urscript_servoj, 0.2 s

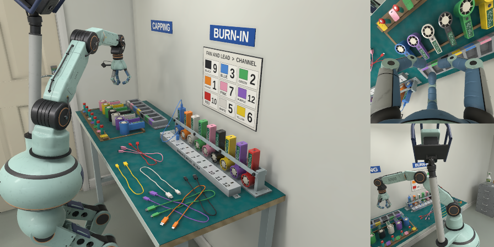R joints -49 32 63 -8 79 20, 390 435 254, 0 -1 -100, 86 50 0, 26, tips 0 -21 133, 18 10 132, -18 10 133. Torso joints 208. Base. Camera -110 -1287 683, 45 82 -37, 88 -48 -1
servoj([-0.8554, 0.5580, 1.0990, -0.1396, 1.3739, 0.3484])
rq_move(209)
set_thumb([0.000, -0.021, 0.133])
set_index([0.018, 0.010, 0.132])
set_middle([-0.018, 0.010, 0.133])
set_torso([0.208])
set_base([0.000, 0.000, 0.0000])

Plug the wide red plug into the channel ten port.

servoj([-0.8545, 0.5559, 1.1016, -0.1390, 1.3725, 0.3475])
rq_move(208)
set_middle([-0.019, 0.011, 0.132])
set_base([0.002, -0.033, 0.0019])
